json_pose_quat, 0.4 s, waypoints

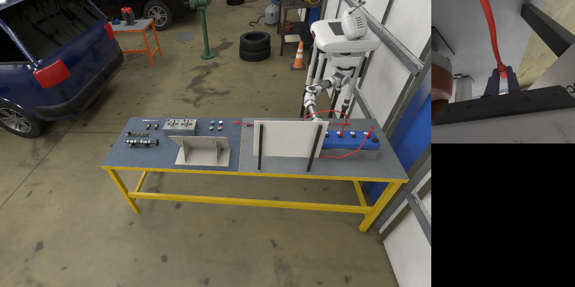R 885 -372 102, 24 -48 -84, 96 23 15, 17. Base. Camera 2075 -694 1356, -70 -16 -69, -13 99 -10
{"arm": {"position": [0.885, -0.372, 0.102], "rotation": [0.255, 0.612, 0.740, -0.111], "gripper": 0.017}, "base": [0.000, 0.000, 0.000]}

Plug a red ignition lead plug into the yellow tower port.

{"arm": {"position": [0.880, -0.322, 0.165], "rotation": [0.265, 0.741, 0.615, 0.035], "gripper": 0.000}}
